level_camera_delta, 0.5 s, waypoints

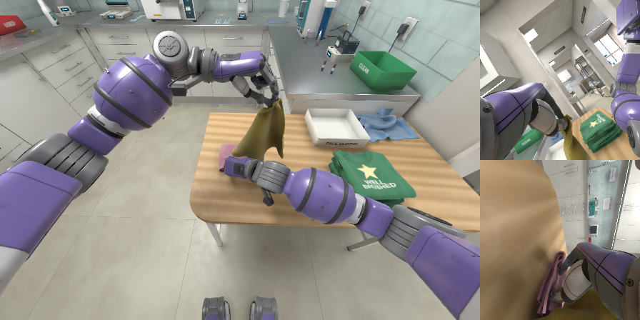R -9 484 357, 6 67 74, -100 0 8, 18, tips 15 24 125, 15 71 126, 7 43 75, -10 40 66. L 70 206 345, 67 74 -5, -74 67 5, 0, tips 18 -41 123, 16 -57 125, 6 -45 63, -11 -43 56. Base. Head 0 52. Camera 1309, 0 78 62, 100 0 0

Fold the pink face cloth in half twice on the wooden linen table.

R535502501498498500501t500498500i501498500m500500500r500500500 L532499501500499500500t500485494i503518493m500501500r500500500 B500500500
